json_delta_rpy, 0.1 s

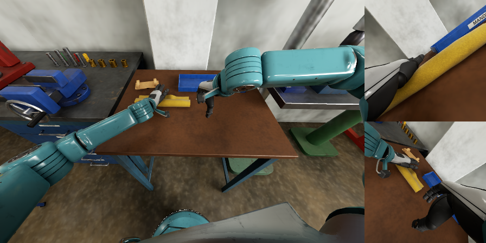R 487 -165 946, 0 0 -100, 100 4 0, 62, tips 15 8 124, 21 85 125, 4 85 125. L 665 -8 827, 38 -22 -90, -89 17 -42, 30, tips 56 -104 75, 27 -144 97, 4 -153 102. Base. Camera 178 -16 1269, 62 -13 -78, -20 -98 0

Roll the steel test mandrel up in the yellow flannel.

{"left": {"grip": 0.30}}
